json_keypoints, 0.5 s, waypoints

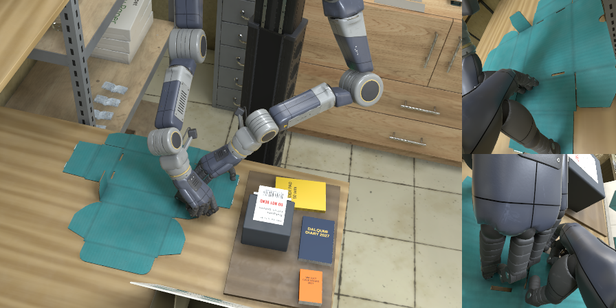R 530 60 849, 5 -13 -99, 3 99 -13, 29, tips 16 16 107, 16 76 107, 6 44 74, -10 40 67, -21 39 60. L 431 63 865, 2 -2 -100, -67 75 -3, 96, tips 15 12 122, 21 -106 124, 4 -107 125, -13 -107 122, -28 -104 102. Base. Camera 1413 524 2174, -62 -26 -74, -45 89 6
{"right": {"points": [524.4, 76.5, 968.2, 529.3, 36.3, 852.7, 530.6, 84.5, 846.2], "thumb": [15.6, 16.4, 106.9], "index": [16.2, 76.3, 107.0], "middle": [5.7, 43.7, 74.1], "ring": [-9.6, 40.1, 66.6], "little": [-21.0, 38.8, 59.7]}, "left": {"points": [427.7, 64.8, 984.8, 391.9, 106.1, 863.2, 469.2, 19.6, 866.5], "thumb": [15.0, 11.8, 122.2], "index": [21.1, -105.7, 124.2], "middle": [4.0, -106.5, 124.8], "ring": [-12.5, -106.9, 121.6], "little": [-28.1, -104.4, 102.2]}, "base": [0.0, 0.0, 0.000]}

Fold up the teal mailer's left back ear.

{"right": {"points": [525.9, 68.6, 966.3, 531.0, 26.8, 851.2, 532.4, 76.1, 844.2], "thumb": [15.5, 16.3, 106.9], "index": [15.3, 79.2, 108.9], "middle": [5.7, 43.7, 74.2], "ring": [-9.6, 40.9, 66.0], "little": [-20.6, 38.6, 59.2]}, "left": {"points": [427.7, 65.9, 975.0, 392.0, 106.5, 855.1, 463.9, 25.8, 855.0], "thumb": [15.7, 7.3, 123.0], "middle": [4.1, -91.9, 127.9]}, "base": [0.1, -0.1, 0.000]}
